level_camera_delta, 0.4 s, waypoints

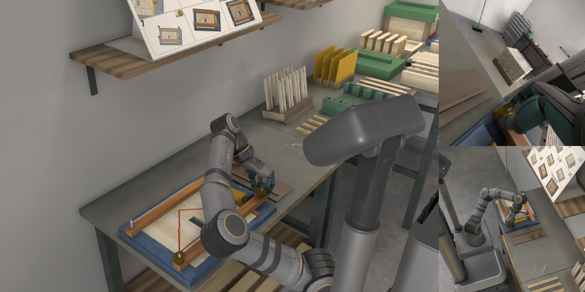R 114 746 953, 1 100 1, 90 -1 -43, 12, tips 11 22 104, 14 56 105, 5 37 53. Base. Camera 807, 0 53 85, 100 1 0

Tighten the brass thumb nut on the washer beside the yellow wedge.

R500500500500496500488t503509498i500492498m500500500
